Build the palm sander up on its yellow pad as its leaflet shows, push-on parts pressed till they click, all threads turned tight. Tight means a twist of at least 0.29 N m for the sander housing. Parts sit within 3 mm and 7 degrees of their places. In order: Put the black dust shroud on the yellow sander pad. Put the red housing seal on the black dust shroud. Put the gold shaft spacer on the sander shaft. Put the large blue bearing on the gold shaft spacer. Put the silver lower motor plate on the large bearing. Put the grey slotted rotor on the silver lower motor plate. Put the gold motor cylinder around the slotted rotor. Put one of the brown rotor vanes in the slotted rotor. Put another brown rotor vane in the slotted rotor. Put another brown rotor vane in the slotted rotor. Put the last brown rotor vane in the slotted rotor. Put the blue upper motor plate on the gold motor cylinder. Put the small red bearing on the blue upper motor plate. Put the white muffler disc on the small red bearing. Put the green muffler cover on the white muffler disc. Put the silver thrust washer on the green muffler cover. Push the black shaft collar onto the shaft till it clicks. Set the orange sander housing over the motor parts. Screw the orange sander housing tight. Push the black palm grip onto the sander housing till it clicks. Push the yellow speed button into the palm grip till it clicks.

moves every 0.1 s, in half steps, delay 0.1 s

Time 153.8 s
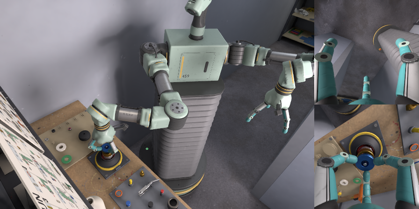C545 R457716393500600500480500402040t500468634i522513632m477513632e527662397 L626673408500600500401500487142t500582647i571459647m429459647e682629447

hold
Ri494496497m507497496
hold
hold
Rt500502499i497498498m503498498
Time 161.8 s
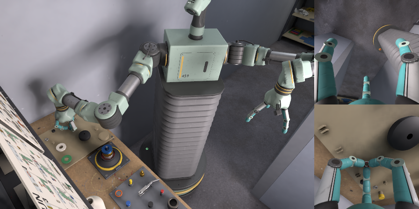C545 R402733436500600500484500401012t500486633i512507633m488507633e463669403 L625673408500600500401500487142t500582647i571459647m429459647e682629447

R580438442
R595440431
R604444425
R605448423
R605448423e628460476
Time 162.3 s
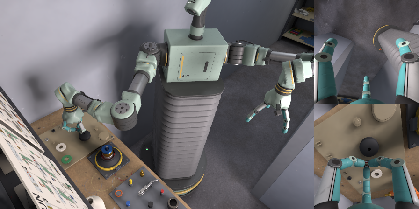C545 R420722422499600500484500401012t500486633i512507633m488507633e485661395 L626673408500600500401500487142t500582647i571459647m429459647e682629447

R605450423e629460483
R605448423
R605450423
R605448423
R603450423
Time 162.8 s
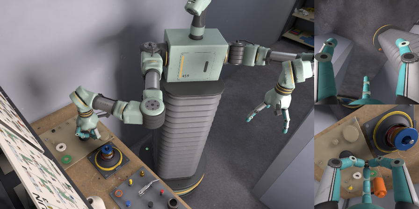C545 R442712406499600500484500401012t500486633i512507633m488507633e511653393 L626673408500600500401500487142t500582647i571459647m429459647e682629447

R596458429
R584470437
R557492458
R528510478
R509516494
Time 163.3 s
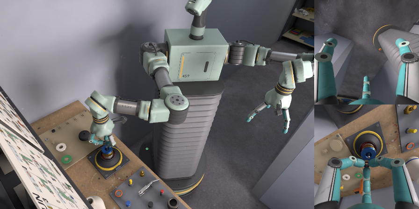C545 R458707394499600500484500401012t500486633i512507633m488507633e527652396 L626673408500600500401500487142t500582647i571459647m429459647e682629447

hold
hold
hold
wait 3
R496500503
R494500503
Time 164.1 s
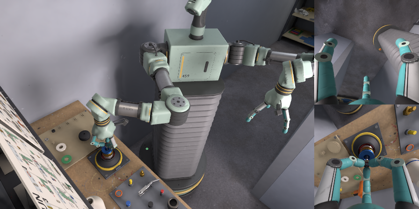C545 R458709394500600500484500401012t500486633i512507633m488507633e527653396 L626673408500600500401500487142t500582647i571459647m429459647e682629447

hold
hold
hold
R500506500
R500514500
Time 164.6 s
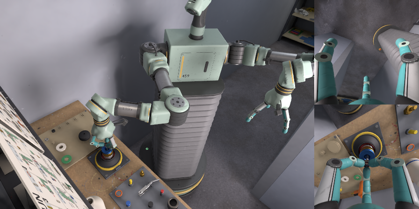C545 R457710394500600500484500401012t500486633i512507633m488507633e527654396 L626673408500600500401500487142t500582647i571459647m429459647e682629447

R500526500
R500532500
R498534502
R498528502
R498518502
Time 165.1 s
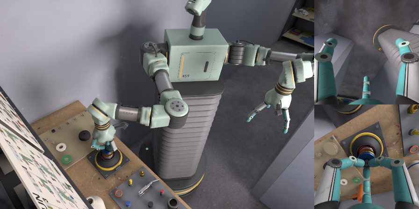C545 R458716394500600500484500401012t500486633i512507633m488507633e527659397 L626673408500600500401500487142t500582647i571459647m429459647e682629447

hold
hold
hold
R498484502
R498466502e497466496
R498444500i493498496m505497497
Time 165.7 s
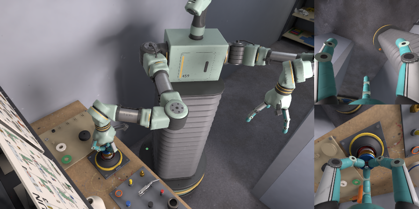C545 R458716394500600500484500401012t500486633i512507633m488507633e527659397 L626673408500600500401500487142t500582647i571459647m429459647e682629447

R498436502
R498458502
R498490502
R498508502
hold
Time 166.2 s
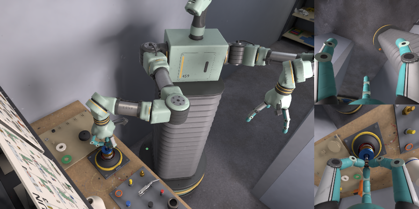C545 R458708394500600500484500401012t500486633i511507633m488506633e527653396 L626673408500600500401500487142t500582647i571459647m429459647e682629447

hold
hold
hold
R500506502i495497496m506497495
R500516502
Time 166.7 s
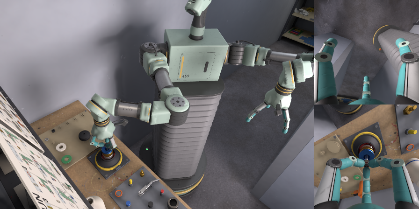C545 R458709394500600500484500401011t500486633i511507633m488506633e527653396 L626673408500600500401500487142t500582647i571459647m429459647e682629447

R500526502
R498532502
R498532502
R498528502
R498518502
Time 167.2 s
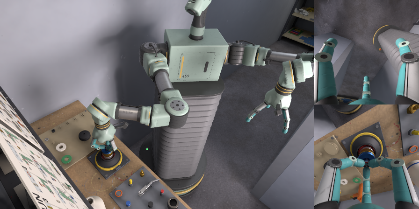C545 R458715394500600500484500401011t500486633i511507632m488506633e527659397 L626673408500600500401500487142t500582647i571459647m429459647e682629447

hold
hold
hold
Ri496496496
hold
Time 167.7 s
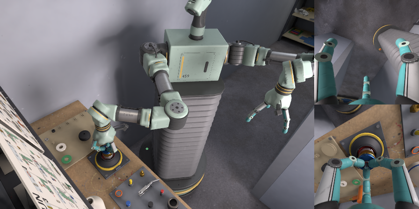C545 R458717394500600500484500401011t500486633i511507632m488506632e527660397 L626673408500600500401500487142t500582647i571459647m429459647e682629447

Rt500502499i498498499m503499499
Rt500501500i499500500m500500501
Rt500498500i501501500m498501500
Rt500497500i502502500m497501500
Rt500495500i504502500m496502500
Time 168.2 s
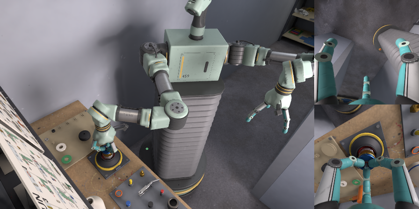C545 R458717394500600500484500401012t500485633i512507632m488507633e527660397 L626673408500600500401500487142t500582647i571459647m429459647e682629447

Rt500497500
hold
Rm499501500
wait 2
R498486502
R493472503t500496500i504502500m497502500
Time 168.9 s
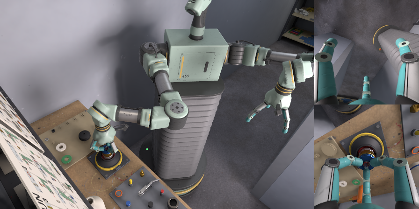C545 R458717394500600500484500401021t500481633i516509633m484509633e527660397 L626673408500600500401500487142t500582647i571459647m429459647e682629447

R473454507500498498500t500488501i511506500m489506500
R446448514500496498500t500485502i513508502m487508502
R415466522500494500500t500489502
R392490529500492500500e395482482
R378510532500490500500e381500486
